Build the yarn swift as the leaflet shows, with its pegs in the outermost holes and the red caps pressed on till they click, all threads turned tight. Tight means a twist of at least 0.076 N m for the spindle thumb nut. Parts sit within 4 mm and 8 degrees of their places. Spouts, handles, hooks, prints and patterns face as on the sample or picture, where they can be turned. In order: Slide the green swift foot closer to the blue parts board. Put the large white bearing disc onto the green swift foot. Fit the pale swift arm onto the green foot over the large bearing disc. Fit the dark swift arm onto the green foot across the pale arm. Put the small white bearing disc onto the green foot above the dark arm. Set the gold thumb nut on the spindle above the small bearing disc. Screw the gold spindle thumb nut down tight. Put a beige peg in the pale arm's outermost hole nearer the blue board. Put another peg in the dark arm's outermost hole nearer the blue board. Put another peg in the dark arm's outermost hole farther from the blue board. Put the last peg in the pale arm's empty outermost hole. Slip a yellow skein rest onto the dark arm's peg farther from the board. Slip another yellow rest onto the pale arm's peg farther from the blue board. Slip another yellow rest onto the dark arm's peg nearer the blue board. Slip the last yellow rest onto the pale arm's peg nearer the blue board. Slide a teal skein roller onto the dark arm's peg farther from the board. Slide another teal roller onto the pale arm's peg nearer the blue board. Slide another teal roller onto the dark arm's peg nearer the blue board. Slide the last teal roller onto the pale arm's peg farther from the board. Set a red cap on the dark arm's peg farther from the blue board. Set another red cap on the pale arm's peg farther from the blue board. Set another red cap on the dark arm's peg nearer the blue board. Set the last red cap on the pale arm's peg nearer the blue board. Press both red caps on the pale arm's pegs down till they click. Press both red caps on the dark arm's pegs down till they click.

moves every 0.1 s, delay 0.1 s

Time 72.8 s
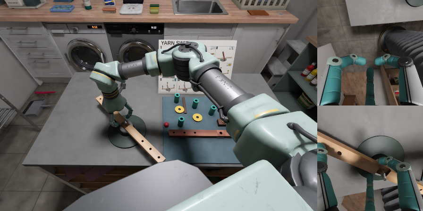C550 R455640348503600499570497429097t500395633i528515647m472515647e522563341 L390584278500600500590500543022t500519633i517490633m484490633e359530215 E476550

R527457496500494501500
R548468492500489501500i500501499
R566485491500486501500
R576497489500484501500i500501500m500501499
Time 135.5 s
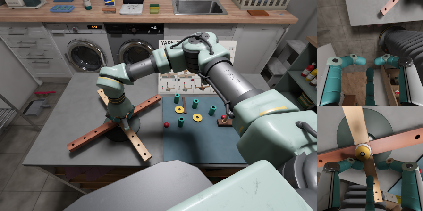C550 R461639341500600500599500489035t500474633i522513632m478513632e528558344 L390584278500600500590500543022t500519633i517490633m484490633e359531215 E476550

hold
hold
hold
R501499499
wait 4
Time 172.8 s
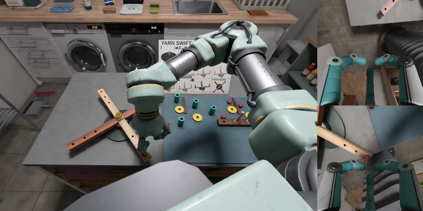C550 R496615311500600500559500419024t500480633i517510632m483510632e557550346 L390584279501600500590499543022t500519633i517490633m484490633e359531216 E476550

R572502528500513500500
R573505528500513500500
R572506528501513500500
R572506527501513499500
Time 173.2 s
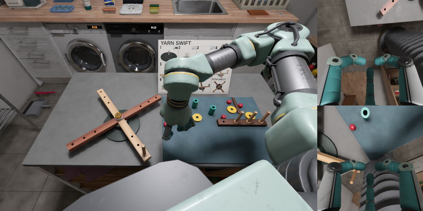C550 R514616318500600499549500413024t500480633i517510632m483510632e577550341 L390584278500600500590500543022t500519633i517490633m484490633e358531215 E476550

R572506527501512499500
R572506528500513499500
R572506528500513500500
R572506528500513500500
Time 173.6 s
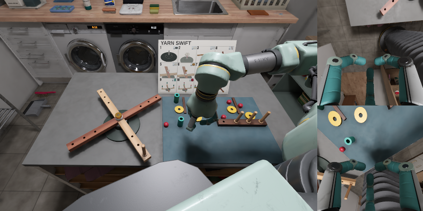C550 R535618327500600500537500407024t500480633i517510632m483510632e602551327 L389584279500600500590500543022t500519633i517490633m484490633e358531216 E476550

R572506528500513500500
R572507528500513499500
R572507528501513499500
R571506528501513499500
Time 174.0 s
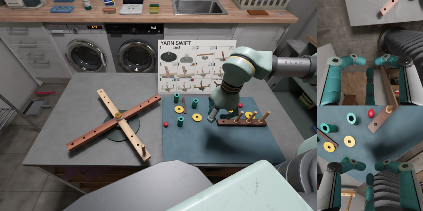C550 R559621337500600499522499403024t500480633i517510632m483510632e622552306 L389583279500600500590500543022t500519633i517490633m484490633e358531216 E476550

R571506527501513500500
R569506526500512500500
R563508524500511500500
R553510520501509499500
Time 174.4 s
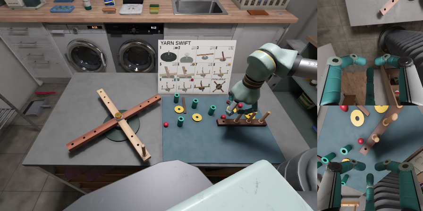C550 R577623345499600499511500401024t500480633i517510632m483510632e627553297 L389584279500600500590500543022t500519633i517490633m484490633e358531216 E476550

R538512514501507499500
R524512508
hold
R504504501
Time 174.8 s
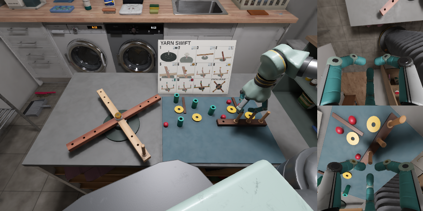C550 R589627349500600500504500400024t500480633i517510632m483510632e629553293 L389583279500600500590500543022t500519633i517490633m484490633e358531216 E476550

hold
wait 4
R499498499
R498498498
hold
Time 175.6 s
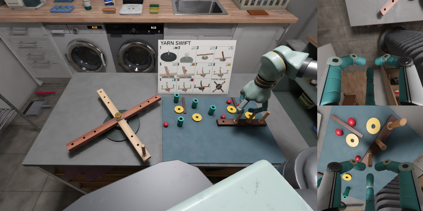C550 R590628350500600500504500400024t500480633i517510632m483510632e629553293 L389584279500600500590500543022t500519633i517490633m484490633e358531216 E476550

hold
R499498499
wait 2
R500506499t500501500i499499500m501499500
R499515499t500504498i496497498m504498498
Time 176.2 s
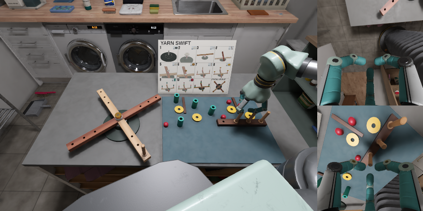C550 R589628350500600500504500400024t500480633i517510632m483510632e629553293 L389584279500600500590500543022t500519633i517490633m484490633e358531216 E476550

R500529498t500502499i499499499m502499499
R500538498t500500501i500500501m500500501
R500543498t500499501
R500542499m499501501
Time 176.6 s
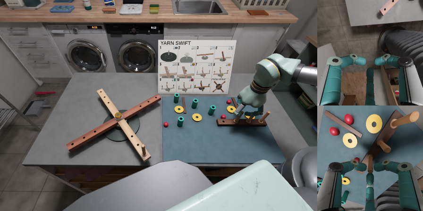C550 R589636350500600500504500400020t500482632i516509632m485509632e628554295 L389584279500600500590500543022t500519633i517490633m484490633e358531216 E476550

R500533499
R500524498
R500513499
hold
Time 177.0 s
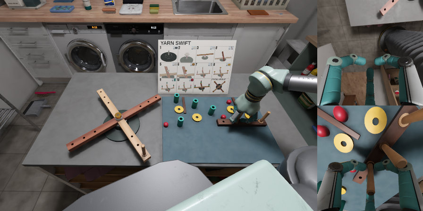C550 R589646350500600500504500400021t500482633i516509633m484509633e626555298 L389584279500600500590500543022t500519633i517490633m484490633e358531216 E476550

hold
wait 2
Rt500505500i496497500m504497500
hold
Rt500505500i495497500m504497500
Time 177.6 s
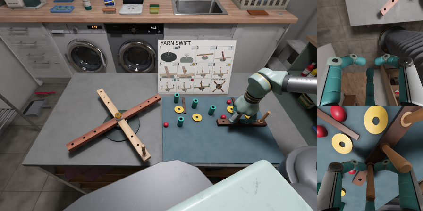C550 R589648350500600500504500400016t500484633i514508633m486508633e626556299 L389584279500600500590500543022t500519633i517490633m484490633e358531216 E476550

Rt500504500i495498500m505498500
Rt500504500i495498500m505498500
Rt500501499i497499498m503499498
Rt500504496i492496493m508496493
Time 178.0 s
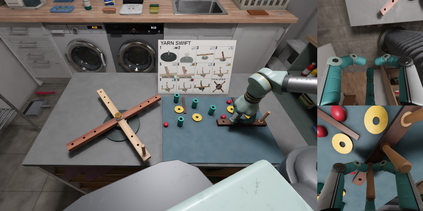C550 R589647350500600500504500400009t500488633i511506634m489506634e626556299 L389584279500600500590500543022t500519633i517490633m484490633e358531216 E476550

Rt500508493i488493489m512493489
R500496499t500509493i487493489m513493489
R500490498t500508495i488493491m512493491
R499482499
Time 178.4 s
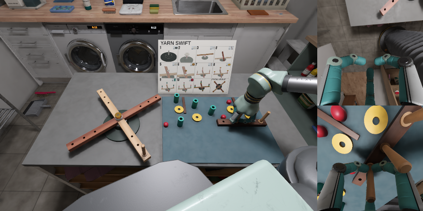C550 R589648350500600500504500400007t500489631i510506632m490506632e626556299 L389584279500600500590500543022t500519633i517490633m484490633e358531216 E476550

R498474499
R490467502
R477461506
R460463512
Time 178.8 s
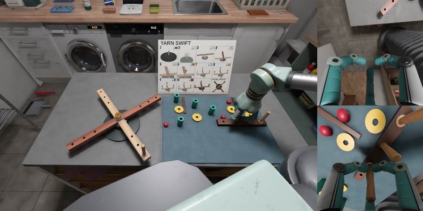C550 R588640350500600500503500400007t500489632i510506632m490506632e627554297 L389583279500600500590500543022t500519633i517490633m484490633e358531216 E476550

R444470517
R434480521
R428489523
R426493524
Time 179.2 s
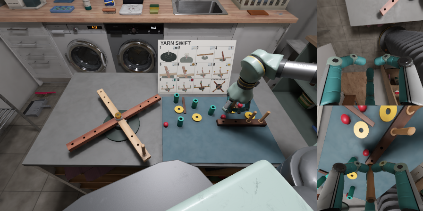C550 R575632354500600500504500400007t500489632i510506632m490506632e622555305 L389583279500600500590500543022t500519633i517490633m484490633e358531216 E476550

R425495524e450503555
R424495523500499500500e444502554
R425496523e442500550
R425496523e439502546
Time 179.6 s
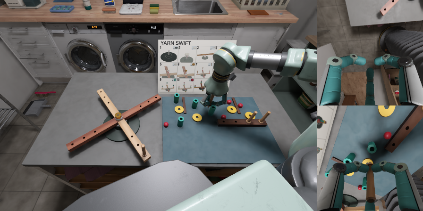C550 R553631362500600500504500400007t500489632i510506632m490506632e609556321 L389583279500600500590500543022t500519633i517490633m484490633e358531216 E476550

R425496523
R425496523
R424496523
R425496523
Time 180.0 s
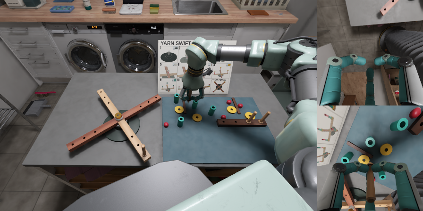C550 R531630369501600500505500400007t500489632i510506632m490506632e590557334 L389584279500600500590500543022t500519633i517490633m484490633e358531215 E476550

R426496523501499501500
R431498522
R438500520
R451504515
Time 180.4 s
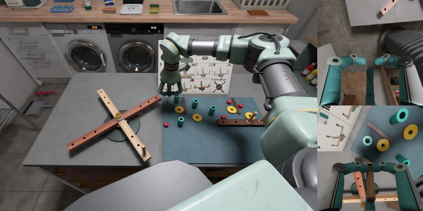C550 R506630377500600500505500400007t500489632i510506632m490506632e565558344 L390584278500600500590500543022t500519633i517490633m484490633e358531215 E476550

R467507510
R482508505
hold
hold
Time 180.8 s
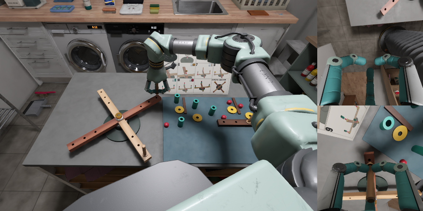C550 R495632381500600500505500400007t500489632i510506632m490506632e555560345 L390584278500600500590500543022t500519633i517490633m484490633e359531215 E476550

hold
R501499499
hold
hold
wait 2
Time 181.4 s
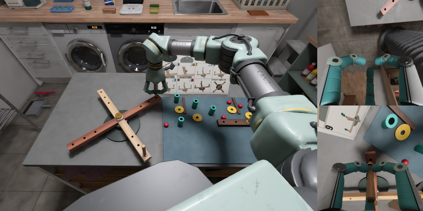C550 R495633381500600500505500400007t500489632i510506632m490506632e555560345 L390584278500600500590500543022t500519633i517490633m484490633e358531215 E476550

R503499499
hold
hold
hold
hold
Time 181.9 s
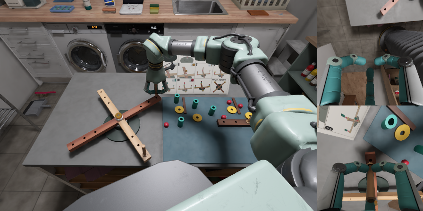C550 R495633381500600500505500400007t500489632i510506632m490506632e555560345 L390584278500600500590500543022t500519633i517490633m484490633e358531215 E476550

R501503499499500500500
R501507498
R501510498498500500500
R501511498
R502511499498500501500
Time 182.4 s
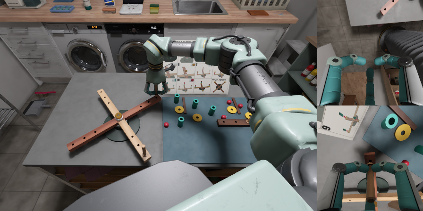C550 R495635381500600499505499400007t500489632i510506632m490506632e555562345 L390584278500600500590500543022t500519633i517490633m484490633e358531215 E476550

R502511500498499502500
R502511500498492503500
R502511500498485504500
R502511499499479503500
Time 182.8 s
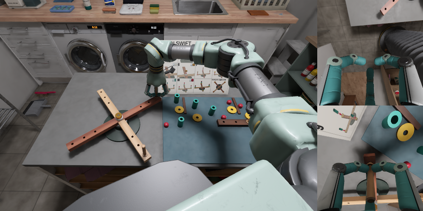C550 R495638381499600497507497400007t500489632i510506632m490506632e555564345 L390584278500600500590500543022t500519633i517490633m484490633e358531215 E476550

R501512498500475502500
R501512498501474501500
R501512498501473501500
R501509498501474501500
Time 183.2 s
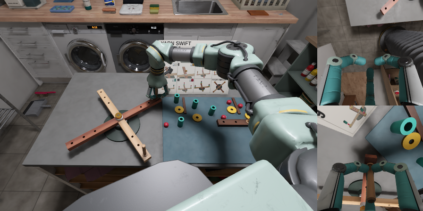C550 R495642381497600496533497406007t500489631i510506632m490506632e554565345 L390584278500600500590500543022t500519633i517490633m484490633e358531215 E476550

R501505498501475501500
R501500498501481500500
R501497498502488498500
R500494498502495497500
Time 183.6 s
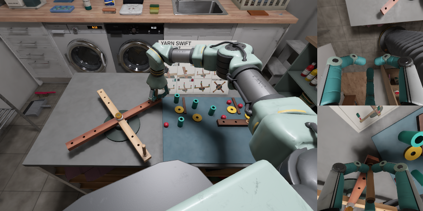C550 R495643381497600496553499415007t500489631i510506632m489505632e554565345 L390584279500600500590500543022t500519633i517490633m484490633e358531216 E476550

R500492498503498496500
R500492499
hold
hold
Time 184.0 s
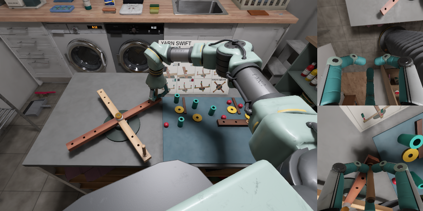C550 R495641380500600499557499418007t500489632i510506632m489505632e553563345 L390584278500600500590500543022t500519633i517490633m484490633e358531215 E476550

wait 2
Rt500506496i491494493m510495493
Rt500502499i497498498m504498498
Rt500499500i501500500m499500500
Rt500498500i502501500m498501500
Rt500497500i503502500m497502500
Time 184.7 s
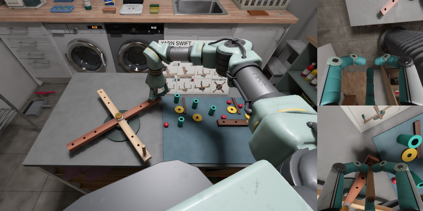C550 R495641381501600499557499418009t500488632i511507632m488505632e553563345 L390584278500600500590500543022t500519633i517490633m484490633e358531215 E476550

Rt500496500i503502500m497502500
Rt500494500i505503500m496503500
Ri504502500m497503500
hold
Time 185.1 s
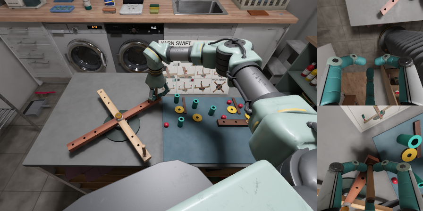C550 R495641381501600499557499418018t500483632i514509632m485507632e553563345 L390584278500600500590500543022t500519633i517490633m484490633e358531215 E476550

hold
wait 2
R501497498t500500501
R501492498
R501483499
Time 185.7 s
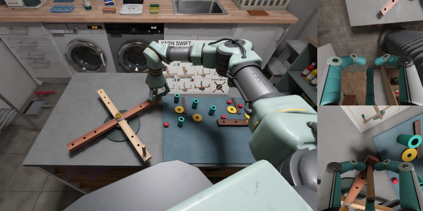C550 R495640380501600499557499418023t500480632i517510632m483510632e553563345 L390584278500600500590500543022t500519633i517490633m484490633e358531215 E476550

R501467499
R501453500
R501444499500500501500
R501444499
